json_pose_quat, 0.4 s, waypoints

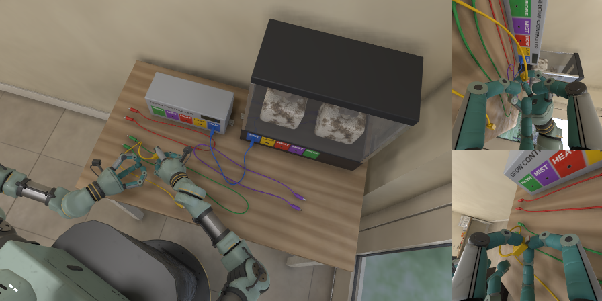R 468 185 86, 34 82 -46, -9 -45 -89, 8, tips 0 -16 133, 8 6 130, -7 8 130. L 403 205 108, 94 -30 -16, 30 50 81, 20, tips 0 18 133, 16 -9 133, -16 -9 132. Base. Camera 245 -186 1101, 33 17 -93, 54 -84 4
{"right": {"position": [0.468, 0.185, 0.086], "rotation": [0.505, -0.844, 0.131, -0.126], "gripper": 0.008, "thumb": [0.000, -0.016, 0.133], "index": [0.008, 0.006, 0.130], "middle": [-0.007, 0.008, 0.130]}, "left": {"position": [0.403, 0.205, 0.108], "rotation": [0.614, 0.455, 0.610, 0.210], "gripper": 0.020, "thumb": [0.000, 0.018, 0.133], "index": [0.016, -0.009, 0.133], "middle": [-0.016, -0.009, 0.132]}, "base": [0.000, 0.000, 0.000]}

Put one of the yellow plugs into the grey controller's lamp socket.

{"right": {"position": [0.467, 0.185, 0.086], "gripper": 0.000, "thumb": [0.000, -0.006, 0.126], "index": [0.007, 0.002, 0.129], "middle": [-0.004, -0.001, 0.125]}, "left": {"position": [0.444, 0.190, 0.092], "rotation": [0.619, 0.555, 0.534, 0.157], "gripper": 0.021, "middle": [-0.016, -0.009, 0.133]}}
